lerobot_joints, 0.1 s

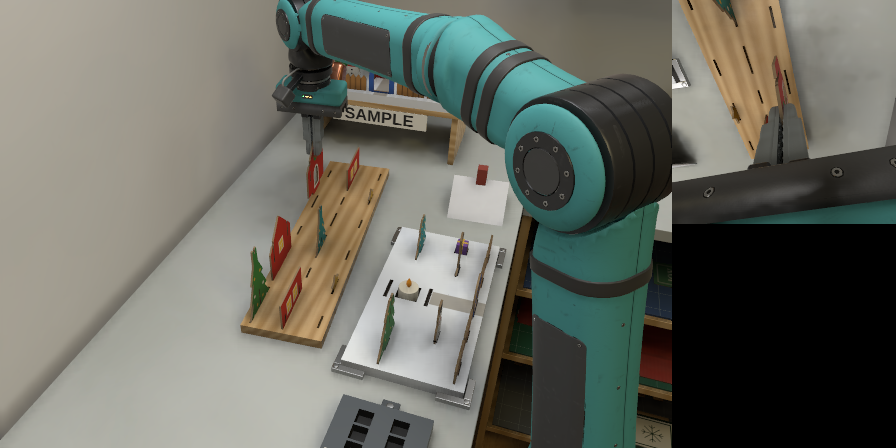R joints 11 8 91 0 81 45, 726 -128 957, 0 0 -100, 82 57 0, 2. Camera -29 444 1497, 62 -51 -60, -64 -77 -1
{"j1.pos": 10.8, "j2.pos": 7.7, "j3.pos": 91.1, "j4.pos": -0.2, "j5.pos": 80.9, "j6.pos": 44.7, "grip.pos": 2}

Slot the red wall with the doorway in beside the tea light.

{"j1.pos": 11.3, "j2.pos": 2.7, "j3.pos": 93.0, "j4.pos": -0.1, "j5.pos": 84.1, "j6.pos": 44.8, "grip.pos": 0}
